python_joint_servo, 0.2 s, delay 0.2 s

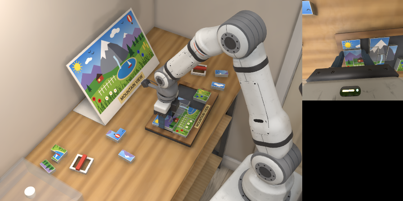R joints 2 23 124 0 33 -16, 486 -16 44, 0 0 -100, 24 -97 0, 55. Torso joints 493. Base. Camera -88 724 1136, 45 -52 -73, -75 -66 0
arm.servo_j([0.039, 0.402, 2.159, 0.000, 0.577, -0.286])
arm.gripper.move(0.055)
torso.move(0.493)
base.move(0.000, 0.000, 0.000)

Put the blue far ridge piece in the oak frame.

arm.servo_j([0.035, 0.417, 2.164, 0.000, 0.557, -0.282])
arm.gripper.move(0.049)
